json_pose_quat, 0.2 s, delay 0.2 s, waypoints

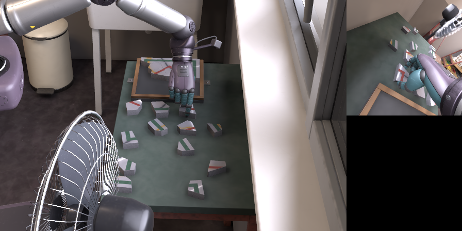R 620 -30 23, 0 -2 -100, -23 -97 2, 24, tips 15 20 124, 15 76 125, 7 43 68, -10 40 60, -21 40 54. Base. Camera 235 -1382 1052, 20 77 -60, 97 -24 1
{"arm": {"position": [0.620, -0.030, 0.023], "rotation": [0.010, 0.993, -0.114, -0.001], "gripper": 0.024, "thumb": [0.015, 0.020, 0.124], "index": [0.015, 0.076, 0.125], "middle": [0.007, 0.043, 0.068], "ring": [-0.010, 0.040, 0.060], "little": [-0.021, 0.040, 0.054]}, "base": [0.000, 0.000, 0.000]}

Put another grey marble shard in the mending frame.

{"arm": {"position": [0.620, -0.030, 0.048], "gripper": 0.010, "thumb": [0.016, 0.037, 0.121], "index": [0.017, 0.058, 0.122], "middle": [0.007, 0.043, 0.064], "ring": [-0.009, 0.041, 0.057], "little": [-0.021, 0.041, 0.052]}}
